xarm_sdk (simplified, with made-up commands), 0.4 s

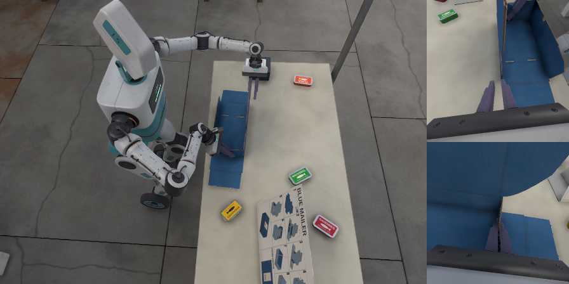R 500 -112 825, 62 0 -78, 0 -100 0, 2. L 567 239 854, 2 -57 -82, -100 -8 4, 19. Base. Camera 553 -804 2208, -10 47 -87, 99 15 -3
right.set_servo_cartesian([500.0, -111.5, 824.9, -179.7, -38.4, -0.1])
right.set_gripper_position(16)
left.set_servo_cartesian([567.3, 238.8, 853.8, 177.4, -34.7, -83.7])
left.set_gripper_position(125)
base.move(0.0, 0.0, 0.0)

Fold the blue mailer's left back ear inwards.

right.set_servo_cartesian([500.1, -112.5, 818.0, -179.9, -38.1, -0.4])
right.set_gripper_position(0)
left.set_servo_cartesian([569.2, 204.5, 839.8, 169.6, -37.8, -65.0])
left.set_gripper_position(0)
